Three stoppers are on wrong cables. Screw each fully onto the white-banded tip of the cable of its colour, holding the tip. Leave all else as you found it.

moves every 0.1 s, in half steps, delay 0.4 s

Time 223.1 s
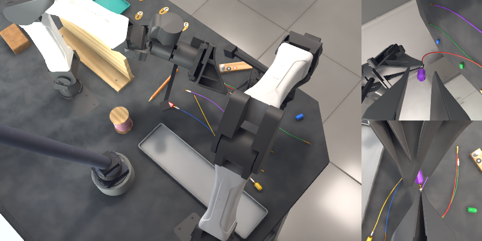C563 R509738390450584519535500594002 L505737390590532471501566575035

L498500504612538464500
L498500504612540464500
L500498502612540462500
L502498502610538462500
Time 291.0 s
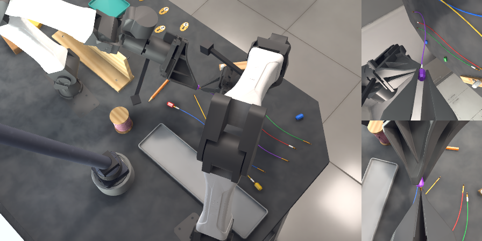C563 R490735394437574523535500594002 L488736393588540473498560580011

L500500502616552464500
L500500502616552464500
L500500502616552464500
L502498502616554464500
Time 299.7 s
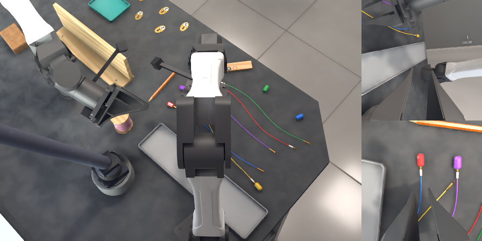C563 R475755395477597509538500592020 L459726376581540458514416448026

hold
hold
hold
hold
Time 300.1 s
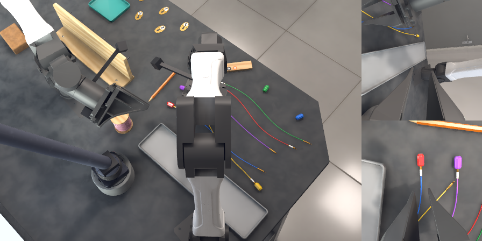C563 R475755395477597509538500592020 L459726376581540458514416448026

hold
hold
hold
hold
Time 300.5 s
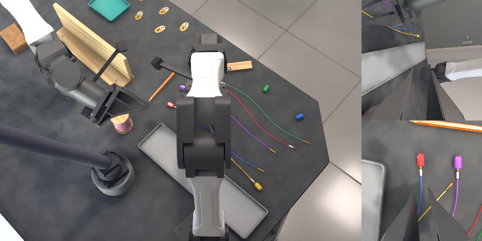C563 R475755395477597509538500592020 L459726376581540458514416448026

hold
hold
hold
hold
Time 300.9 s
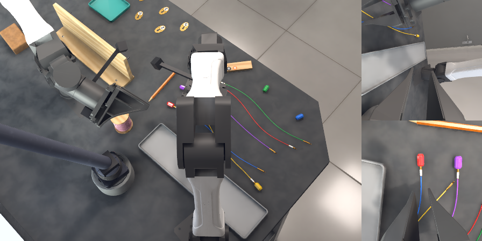C563 R475755395477597509538500592020 L459726376581540458514416448026

hold
hold
hold
hold
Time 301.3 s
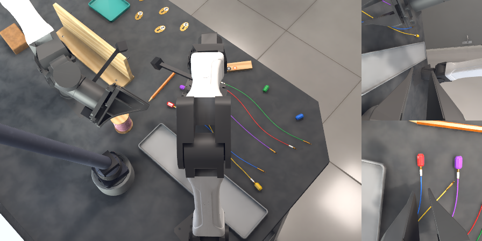C563 R475755395477597509538500592020 L459726376581540458514416448026

hold
hold
hold
hold
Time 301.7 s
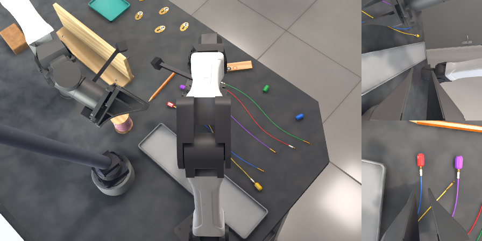C563 R475755395477597509538500592020 L459726376581540458514416448026

hold
hold
hold
hold
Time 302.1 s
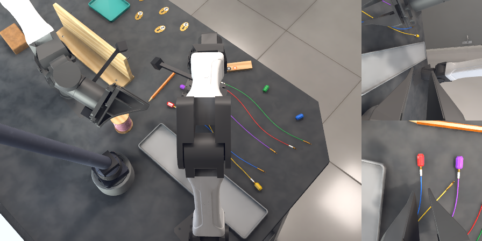C563 R475755395477597509538500592020 L459726376581540458514416448026

hold
hold
hold
hold
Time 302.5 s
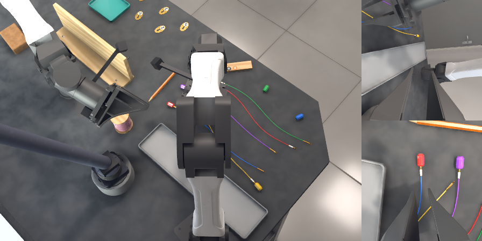C563 R475755395477597509538500592020 L459726376581540458514416448026

hold
hold
hold
hold
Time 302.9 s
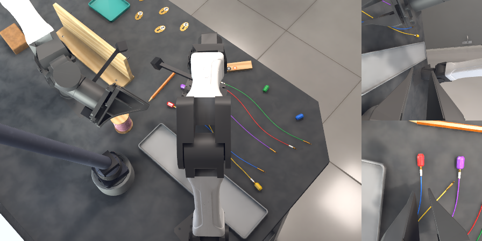C563 R475755395477597509538500592020 L459726376581540458514416448026

hold
hold
hold
hold
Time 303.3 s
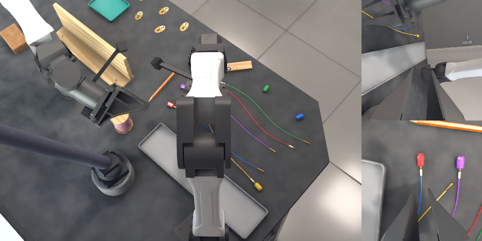C563 R475755395477597509538500592020 L459726376581540458514416448026

R498500500
R492506502500500498500
R482514507500502498497
R476524509
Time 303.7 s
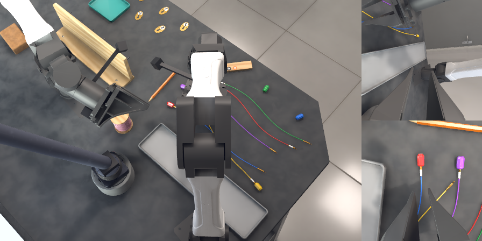C563 R475755395477597509538500592020 L459726376581540458514416448026

R474530509
R482528507500502500500
R490522504
R498516502
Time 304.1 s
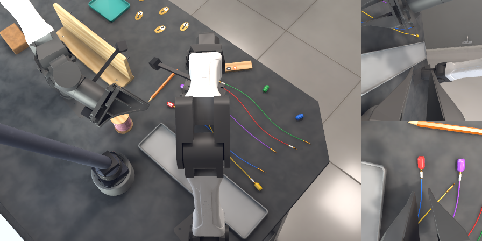C563 R473757396477597509539500592017 L459726376581540458514416448026

hold
R500504500
hold
hold
